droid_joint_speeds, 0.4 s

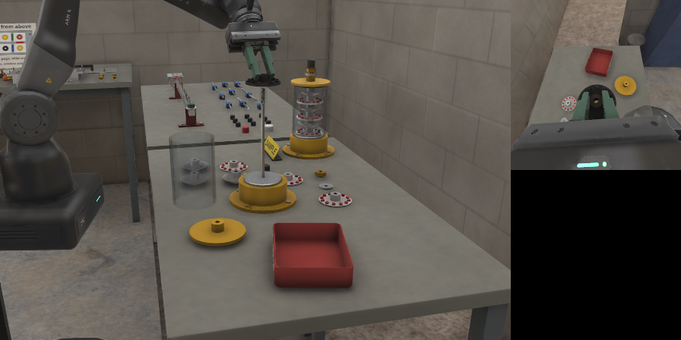R joints -24 28 88 -47 75 -67, 569 6 296, 22 -67 -71, -95 -32 0, 23. Torso joints 453. Base. Camera 527 -1110 475, 2 94 -34, 100 -2 0

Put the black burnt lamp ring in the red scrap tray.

[0.27, -0.09, -0.08, -0.03, -0.09, -0.34, 0.89, 0.000, 0.000, 0.000, 0.000]
